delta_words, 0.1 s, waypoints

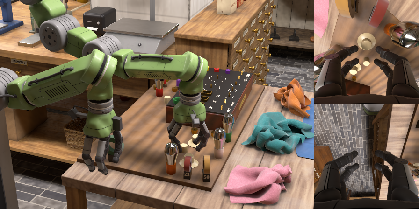R -136 670 1073, 0 100 0, 38 0 92, 40, tips 18 -28 146, 18 28 146, -18 28 146, -18 -28 146. L 90 749 1300, -1 100 7, -99 0 -14, 40, tips 18 28 147, 18 -28 147, -18 -28 147, -18 28 147. Base. Camera 821, 0 43 90, 100 0 0

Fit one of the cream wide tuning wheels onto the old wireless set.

R right 0 open 1t500500500i500500500m500500500r500500500 L down 6 tipaway 0 open 1t500500500i500500500m500500500r500500500 B500500500
